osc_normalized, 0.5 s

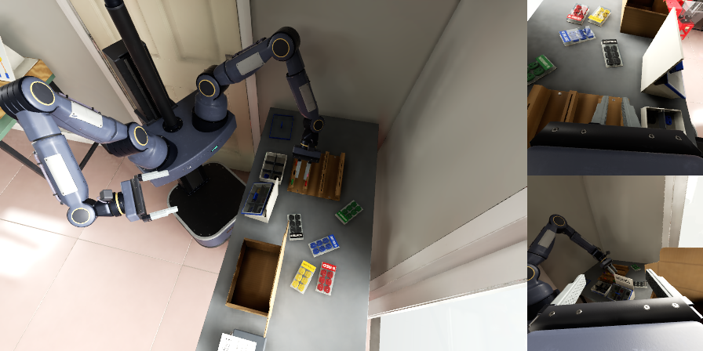R 385 -220 393, 39 90 -16, 90 -41 -12, 110. L 529 236 89, 31 -60 -74, -84 -54 8, 24. Base. Camera 869 -263 1131, -38 32 -87, 70 71 -4

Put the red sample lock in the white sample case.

[0.002, 0.002, 0.000, 0.000, 0.000, 0.000, -1.00, 0.107, 0.060, -0.073, 0.059, -0.069, -0.025, 0.57, 0.000, 0.000, 0.000]
